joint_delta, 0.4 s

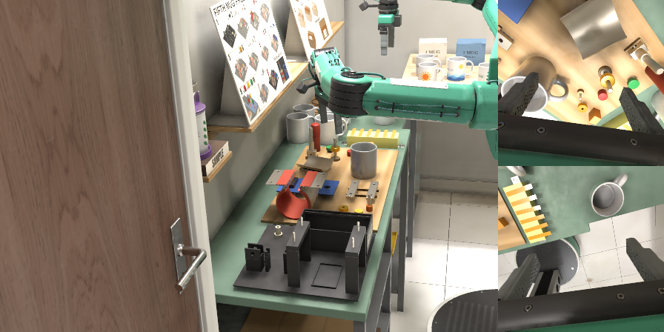R joints 137 64 -120 104 112 -98 37, 517 -398 306, 0 0 -100, 0 -100 0, 110. L joints 97 19 -94 86 101 -88 107, 606 17 159, -6 -4 -100, 64 -77 -1, 103. Torso joints 563. Base. Camera 69 1851 849, 38 -84 -39, -92 -38 -7

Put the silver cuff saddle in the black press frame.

L444511481460466569708500 B500500500
